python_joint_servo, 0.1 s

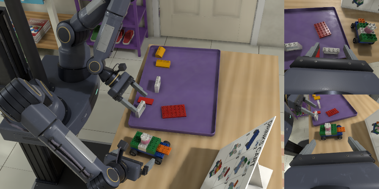R joints 42 32 8 91 31 73 51, 449 -308 120, 15 81 -57, 98 -19 0, 110. L joints -18 52 29 138 48 -70 141, 389 -11 68, 77 -18 -62, -23 -97 0, 82. Torso joints 516. Base. Camera 691 -958 1093, -21 68 -71, 97 22 -7
right.servo_j([0.733, 0.555, 0.135, 1.596, 0.537, 1.270, 0.882])
right.gripper.move(0.110)
left.servo_j([-0.308, 0.908, 0.502, 2.412, 0.832, -1.228, 2.457])
left.gripper.move(0.082)
torso.move(0.516)
base.move(0.000, 0.000, 0.000)

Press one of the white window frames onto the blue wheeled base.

left.servo_j([-0.312, 0.920, 0.497, 2.413, 0.830, -1.242, 2.468])
